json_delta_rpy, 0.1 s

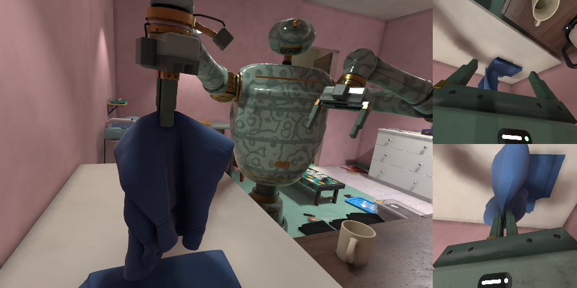R 588 -392 1181, -8 -5 -100, 87 48 -10, 7. L 383 21 1152, 27 -42 -86, 85 53 0, 110. Base. Camera 958 -340 1227, -97 9 -22, 8 99 7

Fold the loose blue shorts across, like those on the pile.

{"right": {"grip": 0.05}, "base": {"forward": -1.9, "left": -1.1, "turn_left": -1.7}}
